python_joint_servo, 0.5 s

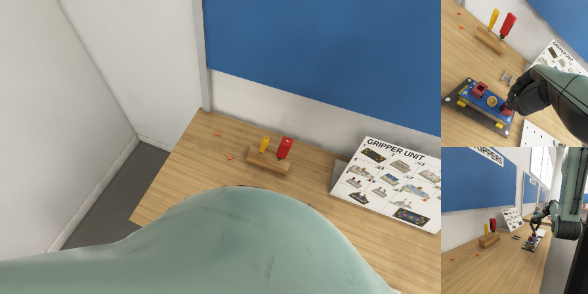R joints 87 -17 126 37 -97 -68, 223 -260 143, 2 -1 -100, 98 -17 2, 4, tips 20 46 149, 31 68 150, 8 69 150, -14 51 67. Torso joints 828. Base. Camera 95 15 942, 49 12 -86, 24 -97 0
arm.servo_j([1.512, -0.288, 2.203, 0.646, -1.695, -1.186])
arm.gripper.move(0.004)
arm.move_thumb(0.020, 0.046, 0.149)
arm.move_index(0.031, 0.068, 0.150)
arm.move_middle(0.008, 0.069, 0.150)
arm.move_ring(-0.014, 0.051, 0.067)
torso.move(0.828)
base.move(0.000, 0.000, 0.000)

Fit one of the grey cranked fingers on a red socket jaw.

arm.servo_j([1.537, -0.308, 2.179, 0.672, -1.656, -1.247])
arm.gripper.move(0.000)
arm.move_thumb(0.021, 0.060, 0.144)
arm.move_index(0.029, 0.061, 0.147)
arm.move_middle(0.008, 0.062, 0.147)
arm.move_ring(-0.013, 0.051, 0.068)
